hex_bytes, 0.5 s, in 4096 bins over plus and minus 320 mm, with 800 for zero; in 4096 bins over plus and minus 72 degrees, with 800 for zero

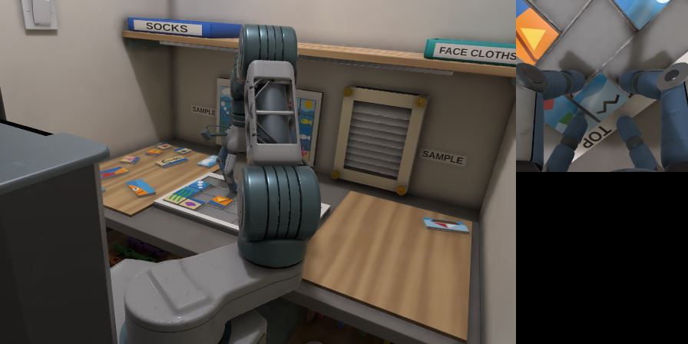R -23 412 956, 0 100 0, 48 0 88, 55, tips 0 -37 158, 37 0 157, 0 37 158, -37 0 157. Base. Camera 455, 2 37 93, 100 -6 0

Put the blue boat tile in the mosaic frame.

72582076C7FF8008730F78006AE80294E8008008009568036AD8007FF800800800
